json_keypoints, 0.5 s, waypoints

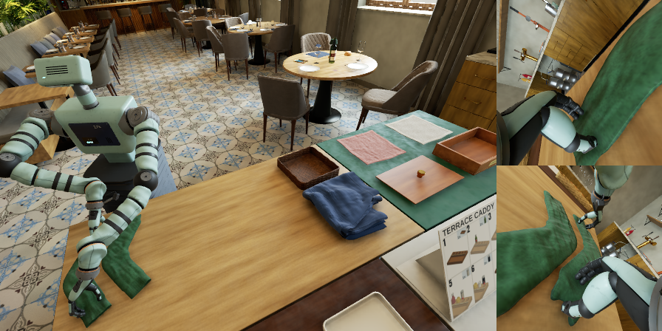R 415 68 14, 6 1 -100, 100 7 6, 42, tips 13 13 104, 18 67 105, 4 67 105. L 699 179 14, 17 22 -96, -78 62 0, 41, tips 13 -12 104, 17 -66 106, 3 -67 105. Base. Camera 1021 780 853, -78 -8 -62, -5 100 -6
{"right": {"points": [408.0, 67.8, 133.3, 384.4, 66.3, 11.6, 446.0, 70.4, 15.4], "thumb": [12.8, 12.6, 104.2], "index": [17.8, 66.9, 105.2], "middle": [3.5, 66.9, 105.4]}, "left": {"points": [678.9, 153.2, 129.8, 675.1, 198.1, 14.4, 723.3, 160.1, 14.3], "thumb": [12.7, -12.3, 104.5], "index": [17.4, -65.8, 105.6], "middle": [3.5, -66.8, 105.2]}, "base": [0.0, 0.0, 0.000]}

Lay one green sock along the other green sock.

{"right": {"points": [413.5, 68.2, 130.4, 411.1, 68.0, 10.0, 431.1, 69.4, 11.2], "thumb": [16.0, 48.2, 92.2], "index": [16.8, 42.9, 99.3], "middle": [3.6, 52.7, 101.4]}, "left": {"points": [680.6, 153.8, 127.2, 692.4, 186.5, 11.9, 708.1, 174.2, 11.7], "thumb": [16.2, -52.2, 90.9], "index": [17.2, -38.0, 97.5], "middle": [3.5, -50.9, 101.6]}, "base": [0.1, -0.1, 0.000]}
